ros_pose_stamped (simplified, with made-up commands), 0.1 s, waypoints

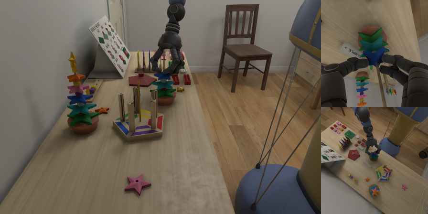R 709 -2 869, 17 46 -87, -78 60 16, 28, tips 0 -26 158, 15 27 160, -15 23 159. Camera 651 960 1245, 6 -87 -49, -100 -7 0
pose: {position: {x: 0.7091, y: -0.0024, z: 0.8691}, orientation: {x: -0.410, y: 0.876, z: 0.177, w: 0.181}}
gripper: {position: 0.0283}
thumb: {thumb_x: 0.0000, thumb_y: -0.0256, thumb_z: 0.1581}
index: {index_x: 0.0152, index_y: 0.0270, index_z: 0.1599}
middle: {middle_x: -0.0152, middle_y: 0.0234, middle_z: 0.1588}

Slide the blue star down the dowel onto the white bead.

pose: {position: {x: 0.7092, y: -0.0023, z: 0.8699}, orientation: {x: -0.409, y: 0.876, z: 0.180, w: 0.183}}
gripper: {position: 0.0142}
thumb: {thumb_x: 0.0000, thumb_y: -0.0234, thumb_z: 0.1570}
index: {index_x: 0.0152, index_y: 0.0244, index_z: 0.1592}
middle: {middle_x: -0.0152, middle_y: 0.0240, middle_z: 0.1588}
